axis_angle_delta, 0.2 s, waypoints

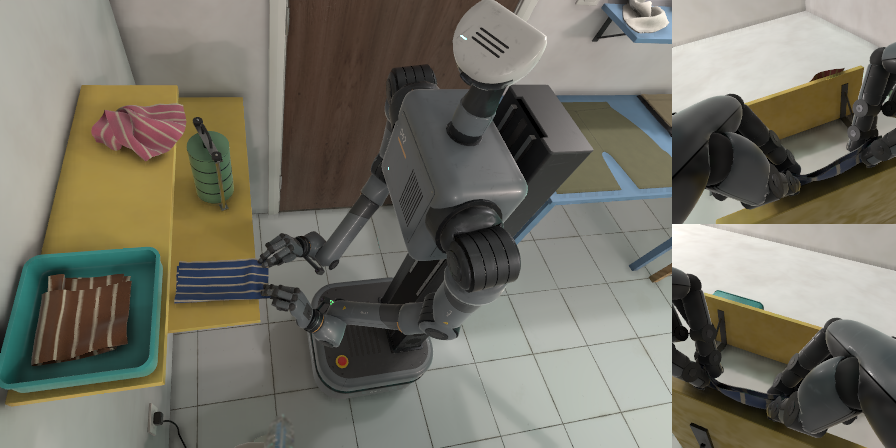R 412 -49 2, 89 46 0, -1 1 100, 0, tips 16 37 124, 24 50 125, 6 47 124, -14 43 56. L 413 37 3, 90 -44 0, 0 0 -100, 0, tips 16 -39 124, 24 -51 125, 6 -50 125, -14 -43 56. Base. Camera 456 503 1026, -21 -53 -82, -97 18 14

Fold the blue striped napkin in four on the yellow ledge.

right position: 0.5 0.0 1.8; rotation: 0.08 1.00 0.01 5.0; thumb: 0.4 3.1 -1.5; index: -0.1 -1.7 -0.8; middle: 0.0 -1.4 -0.9; ring: 0.0 0.0 0.0
left position: 0.6 0.1 1.8; rotation: 0.07 1.00 -0.01 5.0; thumb: 0.5 -3.3 -1.6; index: -0.2 1.8 -0.8; middle: 0.0 1.5 -0.9; ring: 0.0 0.0 0.0
base: 0.0 0.0 0.0
